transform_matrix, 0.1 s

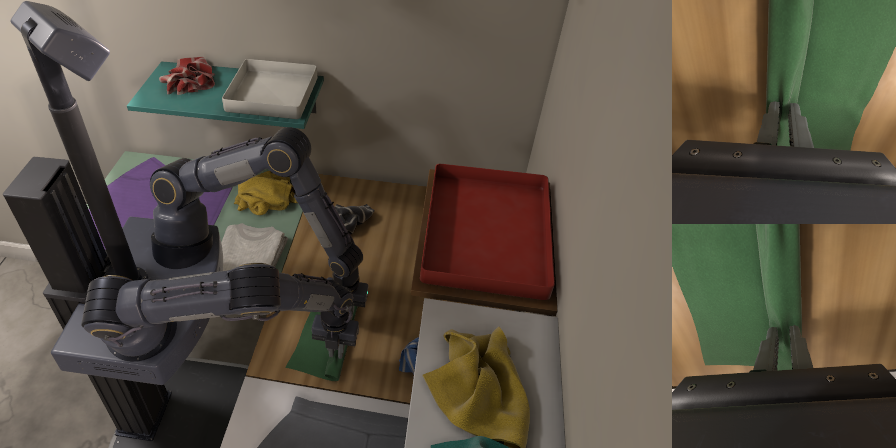R 501 -16 781, 0 0 -100, 100 -5 0, 13. L 509 109 780, 0 0 -100, -100 6 0, 11. Base. Camera 681 -927 2154, -13 70 -70, 99 16 -2
right matrix: 0.054 0.999 0.001 0.501 0.999 -0.054 0.000 -0.016 0.000 0.001 -1.000 0.781; gripper: 0.013
left matrix: -0.059 -0.998 -0.002 0.509 -0.998 0.059 -0.002 0.109 0.002 0.002 -1.000 0.780; gripper: 0.011
base: 0.000 0.000 0.000

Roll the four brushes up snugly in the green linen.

right matrix: 0.055 0.999 0.000 0.495 0.999 -0.055 0.000 -0.016 0.000 0.000 -1.000 0.780; gripper: 0.010
left matrix: -0.059 -0.998 -0.003 0.502 -0.998 0.059 -0.001 0.110 0.002 0.003 -1.000 0.778; gripper: 0.010
